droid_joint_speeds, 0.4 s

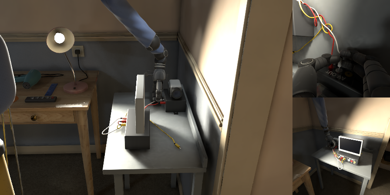R joints 142 94 114 50 -1 60 135, -128 -1030 32, -22 40 -89, 58 -68 -45, 0, tips 0 -14 159, 15 5 163, -15 11 161. Torso joints 880. Base. Camera -954 124 787, 55 -70 -46, -79 -62 0

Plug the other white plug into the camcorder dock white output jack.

[0.20, 0.03, -0.14, -0.08, -0.23, 0.06, -0.17, 1.00, 0.000, 0.000, 0.000, 0.000, 0.000, 0.000, 0.000, 0.000, 0.000, 0.000, 0.000, 0.000, 0.000]
